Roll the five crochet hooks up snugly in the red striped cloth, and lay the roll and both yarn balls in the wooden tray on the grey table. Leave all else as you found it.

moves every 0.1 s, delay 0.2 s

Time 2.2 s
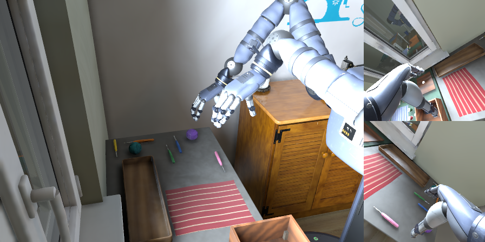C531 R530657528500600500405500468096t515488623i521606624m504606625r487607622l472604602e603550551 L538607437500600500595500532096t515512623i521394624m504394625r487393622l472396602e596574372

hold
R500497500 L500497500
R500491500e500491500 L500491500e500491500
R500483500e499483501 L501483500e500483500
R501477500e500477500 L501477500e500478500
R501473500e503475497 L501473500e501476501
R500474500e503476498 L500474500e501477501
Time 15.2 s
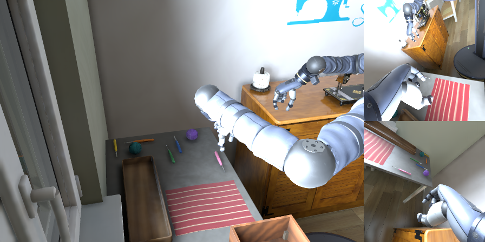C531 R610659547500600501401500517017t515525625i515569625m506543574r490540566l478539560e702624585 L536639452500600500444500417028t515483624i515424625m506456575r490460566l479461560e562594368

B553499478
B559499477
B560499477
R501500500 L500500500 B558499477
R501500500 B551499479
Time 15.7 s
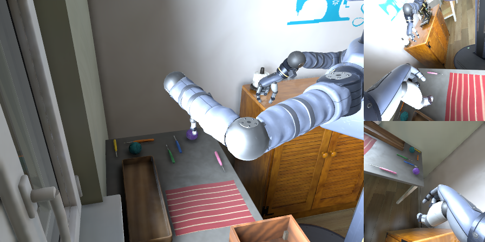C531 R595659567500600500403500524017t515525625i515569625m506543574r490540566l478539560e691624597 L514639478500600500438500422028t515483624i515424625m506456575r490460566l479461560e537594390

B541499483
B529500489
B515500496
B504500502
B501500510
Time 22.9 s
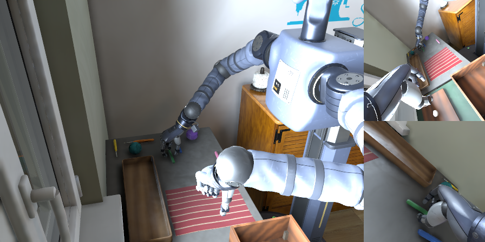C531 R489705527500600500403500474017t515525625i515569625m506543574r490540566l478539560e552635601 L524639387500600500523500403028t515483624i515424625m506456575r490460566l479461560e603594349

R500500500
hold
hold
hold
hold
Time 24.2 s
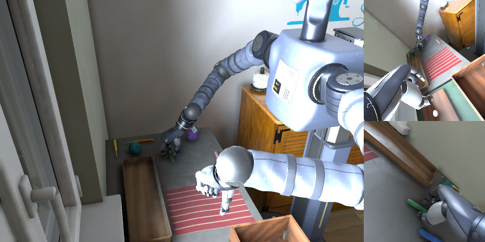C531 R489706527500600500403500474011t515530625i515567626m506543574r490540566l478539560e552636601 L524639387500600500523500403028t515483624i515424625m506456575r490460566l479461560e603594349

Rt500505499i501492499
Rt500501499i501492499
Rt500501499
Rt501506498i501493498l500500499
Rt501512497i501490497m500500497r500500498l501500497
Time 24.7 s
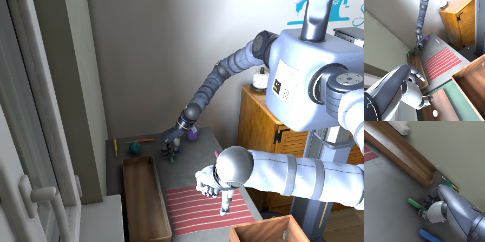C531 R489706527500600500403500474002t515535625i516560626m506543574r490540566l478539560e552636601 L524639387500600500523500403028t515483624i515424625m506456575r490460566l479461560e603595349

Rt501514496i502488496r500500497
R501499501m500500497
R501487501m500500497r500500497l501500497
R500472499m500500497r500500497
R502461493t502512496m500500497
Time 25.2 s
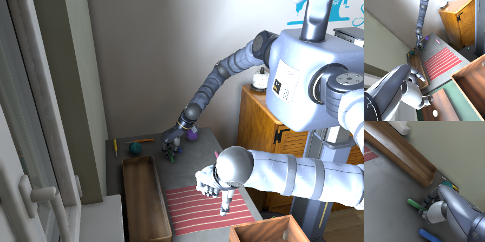C531 R489706527500600500403500474000t515536624i516559626m506544571r490540563l479539557e552636601 L524639387500600500523500403028t515483624i515424625m506456575r490460566l479461560e603595349

R507459484500501500500m500500497r500500497l500500498
R515471467
R521487452500502500500m500500497r500501497l500500498e486527469
R524497445
R524500444500502500500m500500497l500501498
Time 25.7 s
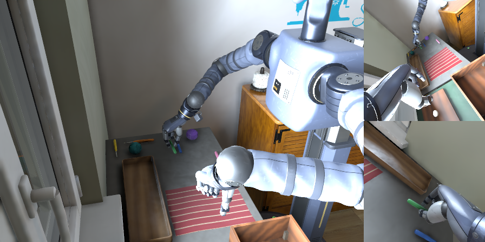C531 R493689520500600500403500475000t515536624i516559626m506544567r491540559l479539554e549634600 L524639387500600500522500403028t515483624i515424625m506456575r490460566l479461560e603594349

R525501444500502500500
R526501445500502500500i502488495m500501498r499501499e492530445
R525501445500502500500e493525443
R525501444500502500500r499501499l500501500e497521441
R525501444500502500500e501517440
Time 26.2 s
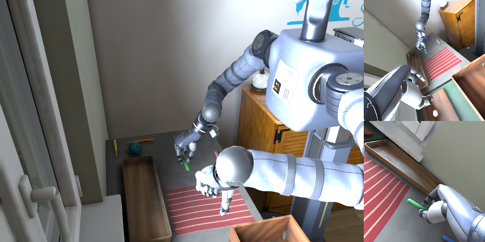C531 R506688490500600500402500479000t515536624i516558626m506544564r491541557l479540552e543653574 L524639387500600500522500403028t515483624i515424625m506456575r490460566l479461560e603595349

R525501445500502500500e504513441
R524503448500502500500i502488496r500502499l500501499e506509445
R522507453500502500500e509506451
R516516466e510505467
R510524479e510504483
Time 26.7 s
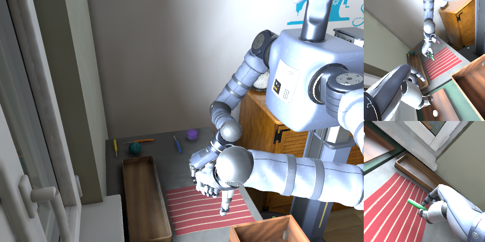C531 R519689460500600500401500483001t515536624i516559625m506545563r490542556l478541551e544661543 L524639387500600500522500403028t515483624i515424625m506456575r490460566l479461560e603594349

R504525491
R501523498
R500521500
R500517500
R500510501
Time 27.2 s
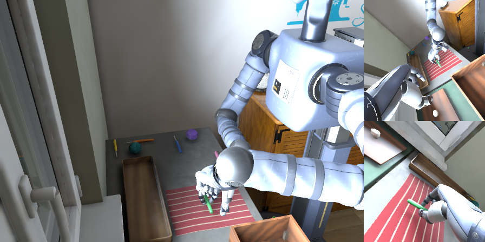C531 R524700449500600500401500484001t515536624i516559626m506545563r490543556l478542550e549663533 L524639387500600500522500403028t515483624i515424625m506456575r490460566l479461560e603594349

hold
hold
hold
Rt501506498i501494498
R500499500t501500500i500499500
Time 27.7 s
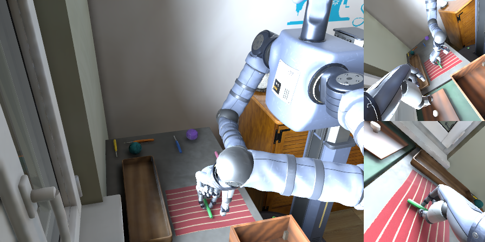C531 R524705449500600500401500484001t515536624i516559626m506545563r490543556l478542550e550664534 L524639387500600500523500403028t515483624i515424625m506456575r490460566l479461560e603594349

R500498500t500498500i500502500
Rt500497500i500503500
Rt500497500i500504500
hold
Rt500498500i499501500m500501503r500499502l500499501
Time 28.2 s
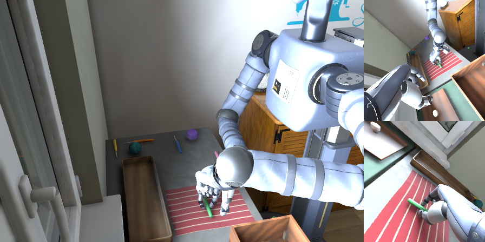C531 R524705449500600500401500484005t515533624i516561626m506545563r490543556l478542550e550664534 L524639387500600500523500403028t515483624i515424625m506456575r490460566l479461560e603594349

Rm500498507r500498506l501498505
R500499500t500499500m500499505r500498504l500498504
R500495500m500499507r500498507l501498506e498495499 L500496500e500496500
R500489500m500500505e498488499 L500488500e500489500
R501482500m500500505r500499505l501500504e499482500 L500481500e500482500
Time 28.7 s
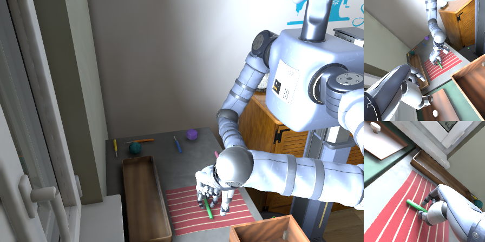C531 R524704449500600500401500484008t515531624i515563626m506544568r490541560l478540555e550664534 L524639387500600500522500403028t515483624i515424625m506456575r490460566l479461560e603594349

R501476501r500500502l500500502e500479499 L500475501e500479500
R500474501e500478499 L501474501e500478500
R500476500r500500501l500500501e500478499 L501477500e500478500
R500478500e500479499 L500479500e500478500
R500479500e500479499 L500479500e500479500
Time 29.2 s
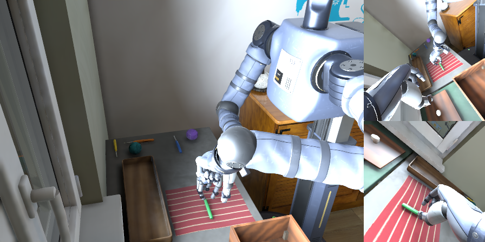C531 R524693449500600500401500484007t515531624i515563626m506544574r490540565l478539559e549655534 L524627387500600500522500403028t515483624i515424625m506456575r490460566l479461560e603585349

R500480500e500479500 L500479500e500480500
R500480500e500479500 L500480500e500480500
R500482500e500480500 L500483501e500480500
R500488500e501482500 L500488501e500482500
L500495500
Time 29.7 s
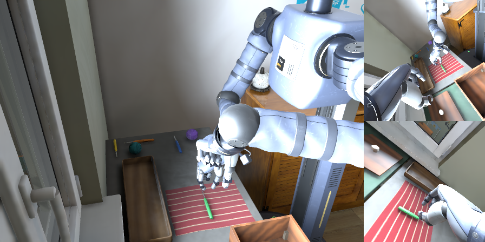C531 R524681449500600500401500484007t515531624i515563626m506544574r490540566l478539560e549643534 L524616387500600500523500403028t515483624i515424625m506456575r490460566l479461560e603574349

hold
hold
hold
hold
R503501515t500494500i500505500 L500515497
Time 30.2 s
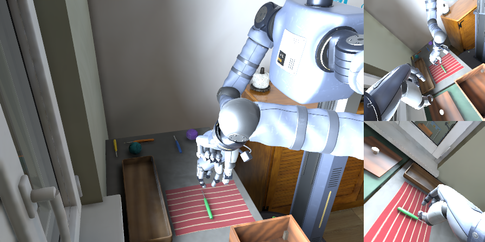C531 R524680449500600500401500484007t515531624i515563626m506544574r490540566l478539560e549639534 L524614387500600500523500403028t515483624i515424625m506456575r490460566l479461560e603569349

R507503531t500486500i500513500 L500531494500501500500
R510506543 L500541493
R512506549e506499549 L499543493500501500500
R513507555t500497500e506494556 L499539493
R514507559500499499500e509490559 L499531494499501501500
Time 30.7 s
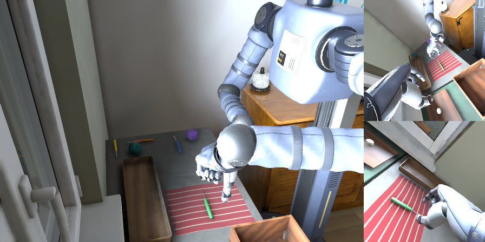C531 R527681463500600500401500484025t515519624i515575626m506544574r490540566l478539560e551640545 L524628384500600500522500402028t515483624i515424625m506456575r490460566l479461560e603572350

R514507560e512486561 L500517497
R515507560e513480559 L500505500
R514508559e513474556 L501500500500500500500
R513508557501499500500e513470553
R512506551e512470545 L500500500
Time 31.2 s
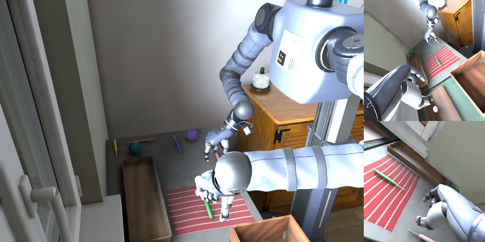C531 R535685495500600499401500483028t515517624i515576626m506544574r490540566l478539560e557633577 L523639382500600500520500402028t515483624i515424625m506456575r490460566l479461560e601576350

R511505544e510471537
R509505536e508475529
R507504528e506479522
R504502516
R501500505500500500500
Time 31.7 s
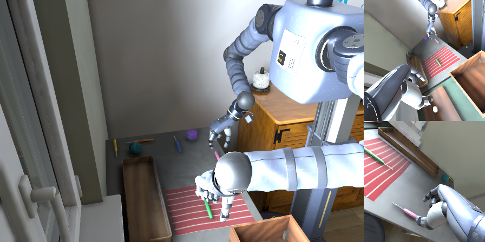C531 R541688519500600500402500482028t515517624i515576626m506544574r490540566l478539560e563618600 L523639382500600500520500402028t515483624i515424625m506456575r490460566l479461560e601575350

R500500500
hold
R500503500t500505500i500495500
R500515500t500506500i500494500
R500527500t500506500i500494500
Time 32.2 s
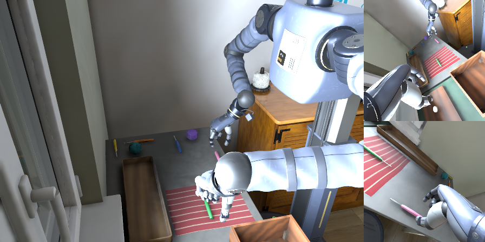C531 R542689522500600500402500482028t515517624i515576626m506544574r490540566l478539560e564614603 L523639382500600500520500402028t515483624i515424625m506456575r490460566l479461560e601575350

R500531500t500505500i500494500
R500529500t500504500i500494500
R500523500t500504500i500494500
R500516500t500504500i500493500
R500509501t500504500i500493500
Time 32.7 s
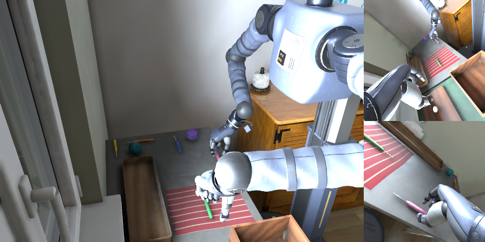C531 R542703522500600500402500482015t515525624i515567626m506544574r490540566l478539560e566619600 L523639382500600500520500402028t515483624i515424625m506456575r490460566l479461560e601575350

Rt500505500i501493500
R500501500t500505500i501493500
Rt500505500i501493500
Rt500505500i500498499
Rt500503499i501495498
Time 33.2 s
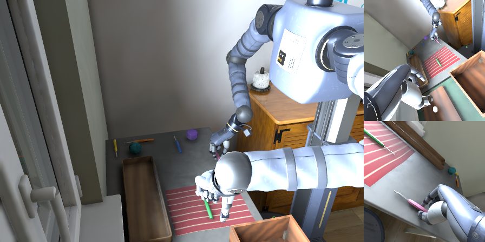C531 R541706522500600500402500482004t515531625i516558626m506544574r490540566l478539560e566621599 L523639382500600500520500402028t515483624i515424625m506456575r490460566l479461560e601575350

Rt500507497i501490496m500500498r500500498l501500498
Rt501511496i502486495m500500497r500500497
Rm500500497l501500497
Rt501512497m500500497r500500497l501500497
Rm500500497r500500497
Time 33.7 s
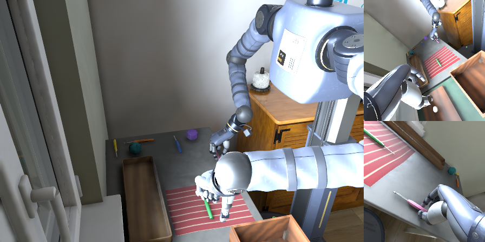C531 R542706522500600500402500482002t515532624i516555626m506544571r490540564l479539558e566621599 L523639382500600500520500402028t515483624i515424625m506456575r490460566l479461560e601575350

Rm500500497r500500497l500500498
R500497500m500500497r500500497l500500498e496498501
R500484500e494493505
R499469498m500500497r500501497l500501498
R495460489500500498500
R491459477501500495500
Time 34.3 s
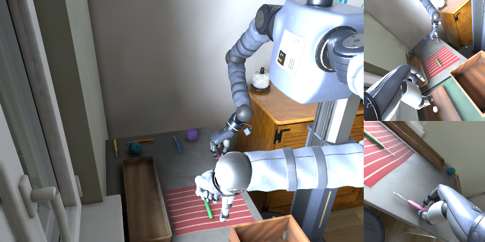C531 R542703522500600500402500482002t515532624i516555626m506544567r490540560l479539554e565620599 L523639382500600500520500402028t515483624i515424625m506456575r490460566l479461560e601575350

R484473460502500492500m500501497r500501498l500501498
R477490445503501489500e470530451
R474499439503501488500e467530439
R474500438503501488500i502489496r499501499l500501499e469524436
R475501438503501488500e472518434
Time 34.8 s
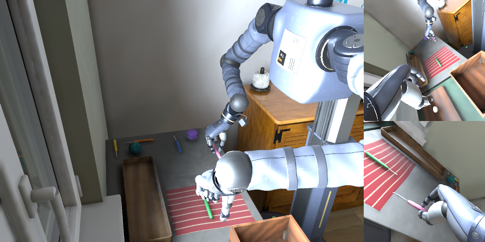C531 R535688506511599502402512483003t515532624i516555626m506545563r490541557l478541551e556625589 L524639383500600500520500402028t515483624i515424625m506456575r490460566l479461560e601575350

R475500439502501488500
R476501440502501488500
R477504443502501489500
R482514456502500491500
R488523471501500494500
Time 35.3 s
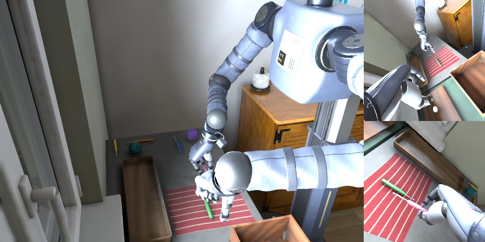C531 R522688472534594507407535486003t515532624i516555626m506545563r490542556l478542550e542634553 L523639383500600500520500402028t515483624i515424625m506456575r490460566l479461560e601575350

R494526486
R498525496
R500524501
R500520501e502501498
R500512501t502512496r500501500
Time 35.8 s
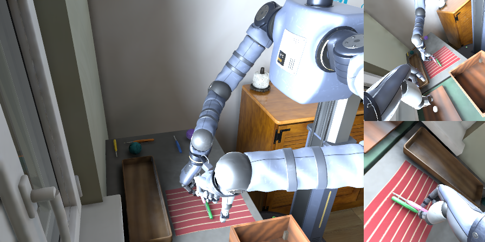C531 R517699458544589509411545487003t515532624i516555626m506545563r490542556l478542550e540633534 L523639382500600500520500402028t515483624i515424625m506456575r490460566l479461560e601575350

hold
hold
hold
R500499500t501509497i501492497
Rt500503499i500497499
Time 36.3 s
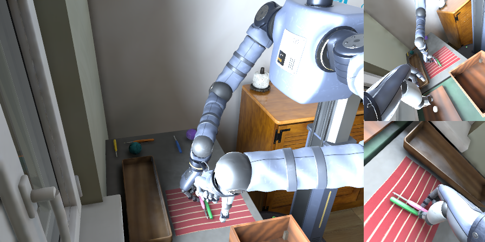C531 R517705458543590509411544487003t515533624i516555626m506545563r490543556l478542550e541634534 L523639382500600500520500402028t515483624i515424625m506456575r490460566l479461560e601575350

R500498500t500499500i500501500
Rt500498500i500502500
Rt500497500i500503500
Rt500496500i499504500
Rt500498500i499506500m500500502r500499501l500499501
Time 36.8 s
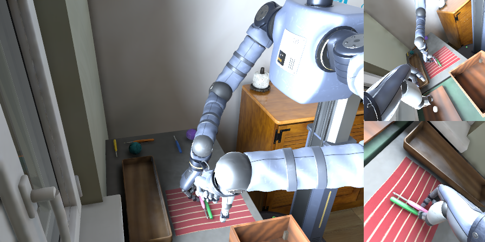C531 R517704458543590509411544487005t515531624i516557626m506545563r490543556l478542550e541634534 L523639382500600500520500402028t515483624i515424625m506456575r490460566l479461560e601575350

Rt500501500m500501504r500499502l501497503
R500497500t501500500i499506500m500499507r500498506l500499504
R500485500t500491500i500512500m500497506r500499504l501498504
R499471503t500488500i500513500m500499506l501499505
R497464514500500502500m500499504r500498503l501499504
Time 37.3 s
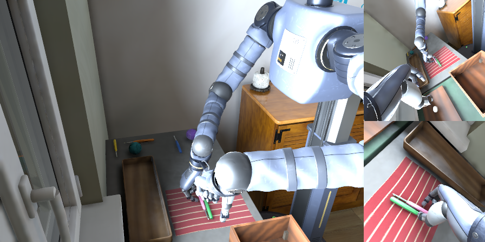C531 R517704458543590509411544487011t515529624i515563626m507545567r490541558l478540553e541634534 L523639382500600500520500402028t515483624i515424625m506456575r490460566l479461560e601575350

R494465528499500504500m500501503r500498503l500500503
R491478544498499506500m500500502r500499503l500500502
R489492556498498507500e500493558
R488499561499498508500r500501501e504490562
R487500562498499508500r500501501e509486562
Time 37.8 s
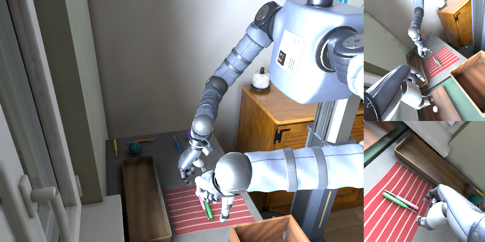C531 R514688469537593507409538486028t515517624i515576626m507544573r490539564l478539558e538632548 L523639382500600500520500402028t515483624i515424625m506456575r490460566l479461560e601575350

R488501561498499508500r500501501e514483560
R488501561498499509500r500501501e516478558
R489501561498498509500r500500501
R488501560498498508500
R488501559498499508500
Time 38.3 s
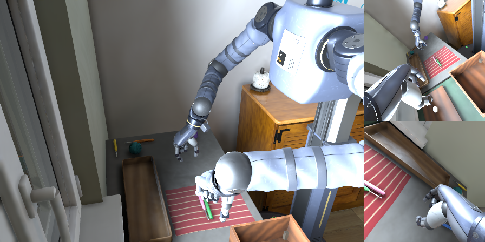C531 R507688502522597505404522483028t515517624i515576626m507543574r490540565l479539559e544624581 L523639382500600500520500402028t515483624i515424625m506456575r490460566l479461560e601575350

R489501557498499508500
R490500551498499508500
R491500544499499507500
R493501537499499505500e509476518
R494501529499500504500e506481513
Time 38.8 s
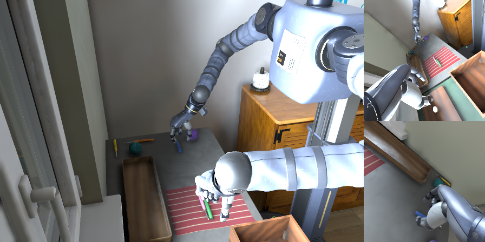C531 R500688533507600501402507479028t515517624i515576626m507543574r490540566l479539559e555607605 L523639383500600500520500402028t515483624i515424625m506456575r490460566l479461560e601575350

R496500516
R499500505500500501500
hold
hold
R500515501500499500500t500504500i500495500
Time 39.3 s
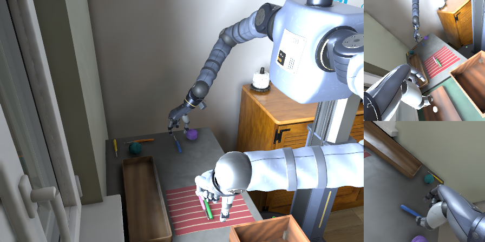C531 R498689545500600500402500478028t515517624i515576626m507543574r490540566l479539559e558600611 L523639383500600500520500402028t515483624i515424625m506456575r490460566l479461560e601575350

R500529501t500505500i500494500
R500533501t500505500i500494500
R500529500500499500500t500504500i500494500
R501523500t500504500i500494500
R501516500500500500500i500494500
